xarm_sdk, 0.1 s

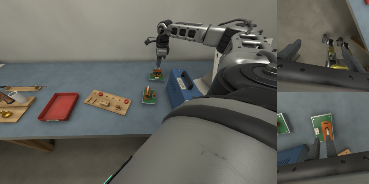R 412 -530 125, 2 -2 -100, 70 -72 3, 17. L 324 291 314, 0 0 -100, 0 -100 0, 110. Base. Head -43 49. Camera 97 -54 486, 48 -45 -75, -69 -73 0
right.set_servo_cartesian([411.8, -530.0, 125.3, 178.5, -0.2, 44.1])
right.set_gripper_position(131)
left.set_servo_cartesian([323.9, 290.8, 314.0, 180.0, 0.0, 0.1])
left.set_gripper_position(850)
base.move(0.0, 0.0, 0.0)
head.move(-43.4, 48.9)

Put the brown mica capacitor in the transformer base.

right.set_servo_cartesian([401.3, -490.9, 127.4, 178.8, -0.3, 52.7])
left.set_servo_cartesian([323.8, 290.8, 313.8, 180.0, 0.0, 0.1])
base.move(0.0, 0.1, 0.0)
